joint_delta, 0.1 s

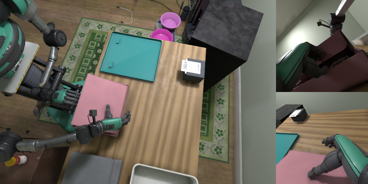R joints 28 32 -29 89 63 -50 37, 559 -98 931, -6 73 -68, 99 -2 -11, 96, tips 24 -12 123, 21 101 126, 4 101 125, -12 102 121, -28 101 104. L joints 17 7 -87 95 -79 -87 92, 346 -113 927, 84 0 -54, -54 -1 -84, 26, tips 15 -30 123, 21 -71 125, 4 -69 125, -12 -73 121, -27 -75 109. Torso joints 334. Base. Camera 679 -238 1703, -5 32 -95, 98 21 2

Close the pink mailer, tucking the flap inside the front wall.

R486499497498489525480487t468517499i500500500m500500500r500500500l500500500 L498500499500508504496537t500527501i500501500m500491501r500500500l500500500 T499 B500500500
